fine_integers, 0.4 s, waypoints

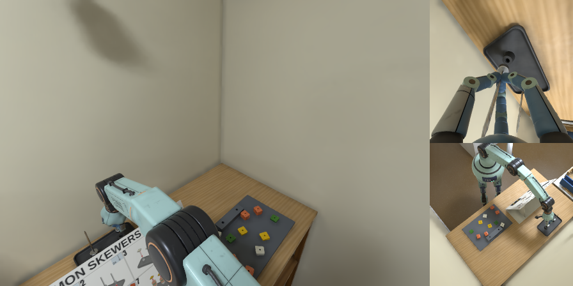R 649 444 110, 32 21 -93, -86 48 -19, 0, tips 0 -9 147, 6 4 146, -7 3 146. Base. Camera 58 191 738, 86 -19 -47, -21 -98 0
64926,44385,10966,-14366,23481,176,0,0,-942,14686,565,386,14571,-660,315,14574,0,0,0

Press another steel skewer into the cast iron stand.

64864,44155,9936,-14361,23476,175,0,0,-187,14328,-768,-324,13687,425,-165,13961,-22,23,0
